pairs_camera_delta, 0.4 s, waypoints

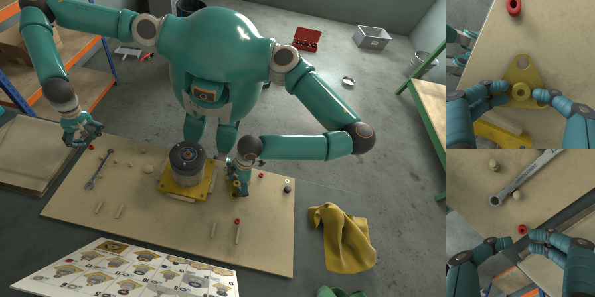R -488 -27 828, -12 57 81, -73 50 -46, 22, tips 0 -20 129, 12 19 131, -12 19 131. L 48 130 827, -12 57 81, 32 79 -52, 34, tips 0 26 130, 12 -25 130, -12 -25 130. Base. Camera 766, 12 -58 -81

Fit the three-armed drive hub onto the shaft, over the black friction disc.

R: position x=+0 y=+0 z=+0 thumb thumb_x=+0 thumb_y=+0 thumb_z=+0 index index_x=+0 index_y=+0 index_z=+0 middle middle_x=+0 middle_y=+0 middle_z=+0 | L: position x=+0 y=+0 z=+0 grip=-10 thumb thumb_x=+0 thumb_y=-2 thumb_z=-1 index index_x=+0 index_y=+7 index_z=+0 middle middle_x=+0 middle_y=+8 middle_z=+0 | base forward=+0 left=+0 turn_left=+0.0
